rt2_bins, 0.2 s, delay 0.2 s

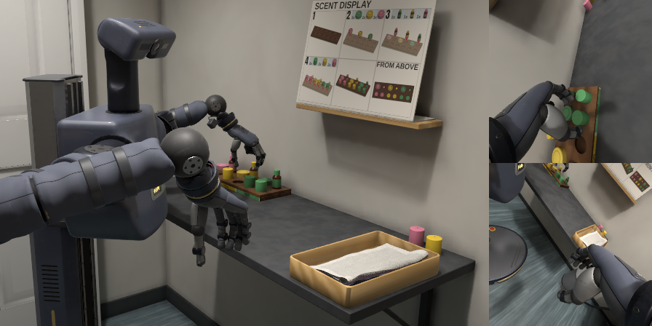R 304 -324 972, 0 0 -100, 39 92 0, 62, tips 15 9 125, 21 85 125, 4 85 126, -13 86 122, -27 88 109. L 282 568 906, 2 17 -99, -99 15 0, 55, tips 15 -12 124, 24 -82 125, 7 -82 125, -10 -41 66, -21 -39 60. Base. Camera 436 -1190 1342, -9 97 -24, 100 9 1

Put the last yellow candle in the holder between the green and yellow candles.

0 128 128 128 128 128 128 90 128 128 128 128 128 128 128 128 128 128 128 128 128 128 128 146 109 128 130 128 125 107 128 128 128 128 128 128 128 128 128 128 128 128 128 128 128 128 128 128
